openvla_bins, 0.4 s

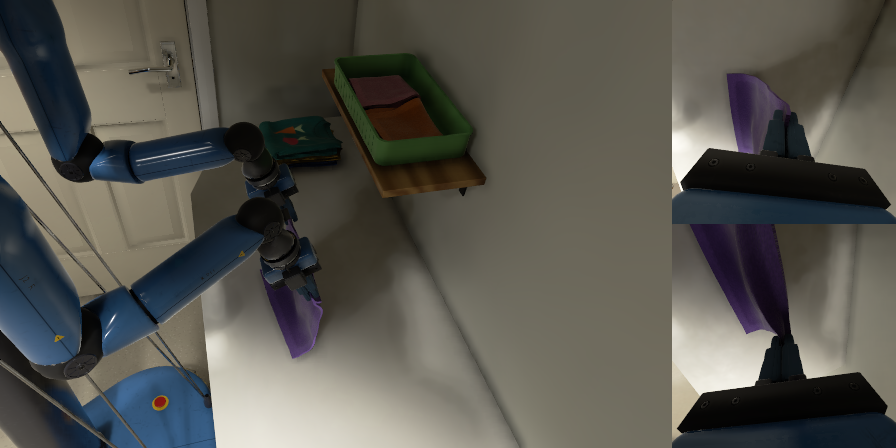R -51 128 976, 32 60 73, 91 -41 -6, 5. L -103 -18 1111, 31 60 73, 91 -40 -5, 7. Base. Camera 1759, 7 -71 -70

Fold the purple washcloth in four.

152 137 147 128 125 131 0 153 137 148 128 125 130 18 128 128 128
